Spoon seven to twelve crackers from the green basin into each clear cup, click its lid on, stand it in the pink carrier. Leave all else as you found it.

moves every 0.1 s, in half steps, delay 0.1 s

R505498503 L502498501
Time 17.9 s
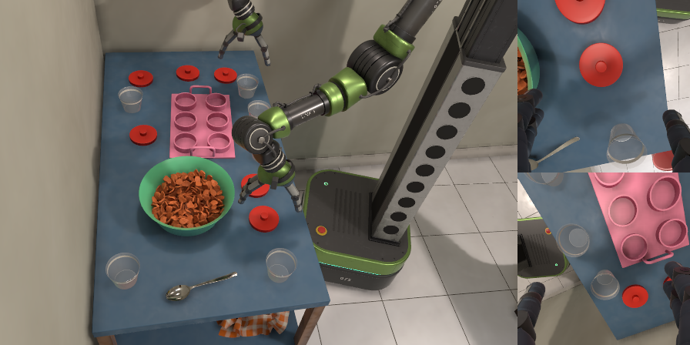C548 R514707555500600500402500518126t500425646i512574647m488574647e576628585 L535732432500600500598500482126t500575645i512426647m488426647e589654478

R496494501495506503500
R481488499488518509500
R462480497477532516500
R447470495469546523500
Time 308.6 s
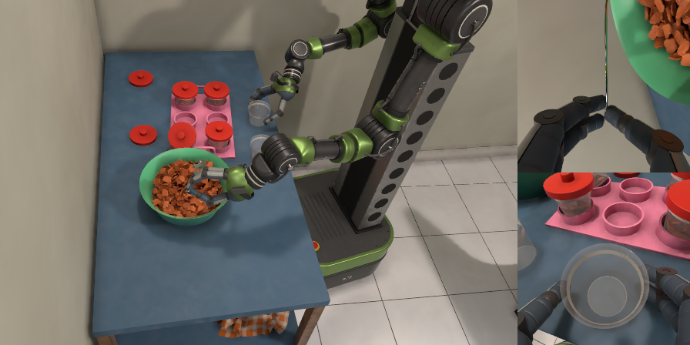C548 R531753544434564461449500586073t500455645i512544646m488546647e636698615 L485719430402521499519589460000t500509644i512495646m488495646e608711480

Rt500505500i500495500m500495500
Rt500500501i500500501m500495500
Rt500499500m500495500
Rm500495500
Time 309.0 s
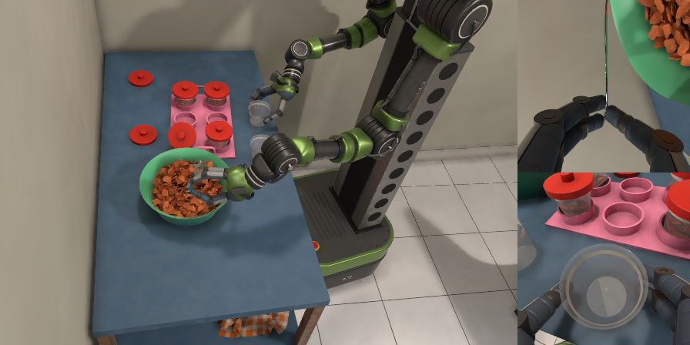C548 R531753544434564461449500586067t500457646i512543647m488540647e636698615 L485719430402521499519589460000t500509644i512495646m488495646e608711480

Rt500503500i500498500m500499500
Rt500508499i500495499m500498499
Rt500512499i500493499m500496499
Rt500510499m500494499
Rt500509499i500492499m500492499
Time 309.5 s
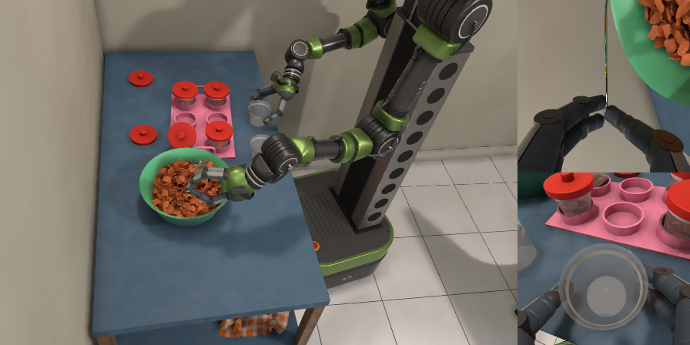C548 R531753544434564461449500586064t500460645i512542647m488540646e636698615 L485719430402521499519589460000t500509644i512495646m488495646e608711480

Rm500491499
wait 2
R502476501 L493480512490500501500
R500452500 L484460525477500500500
R489426488500496500500 L470430543458498498500
R474414472500490500500 L461414556444496498500
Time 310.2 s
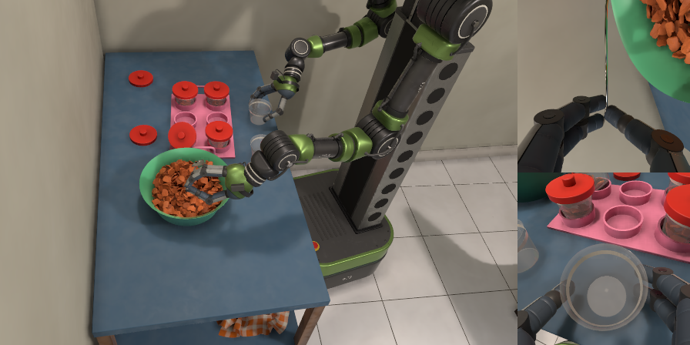C548 R531750544434564461449500586063t500460645i512541647m488539646e636697616 L483717431402521498519587455000t500509644i512495646m488495646e608711481

R447408448498480501500 L459412564435494496500
R425410425499472502500 L463424565433494497500
R408418408499468502500 L475444554443494496500
R402428400499466502500 L485464539457496495500
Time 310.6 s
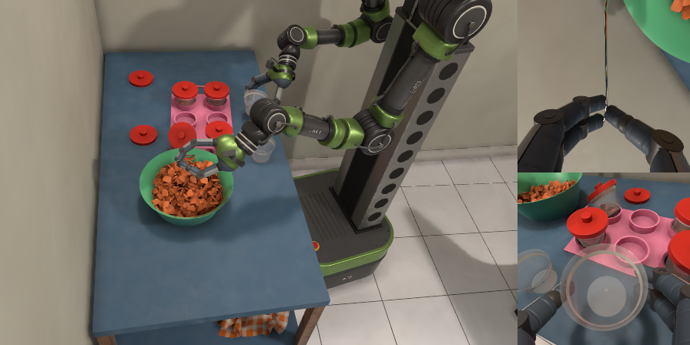C548 R524736537438564455442501581063t500460645i512541647m488539646e627703612 L477704441403521488523567429000t500509644i512495646m488495646e604710484

R396442395499464502500 L493480522474498496500
R391456392497464503500
R387472393497464503500
R384488396495466503500
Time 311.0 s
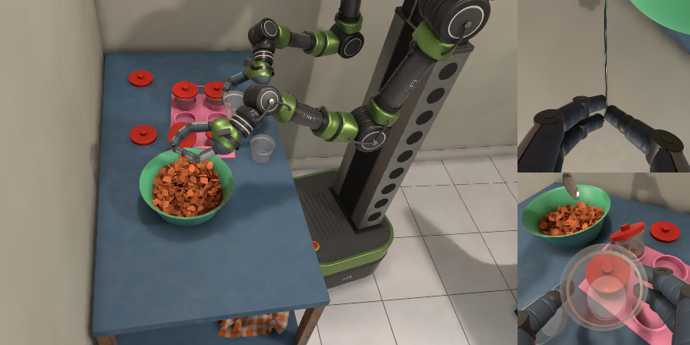C548 R507725519447563443426500568063t500460645i512541647m488539646e599713599 L474699446404521482526551418000t500509644i512495646m488495646e602710486

R388504409491470506500
R396516426489476507500
R416520447491484506500
R437518465493490506500
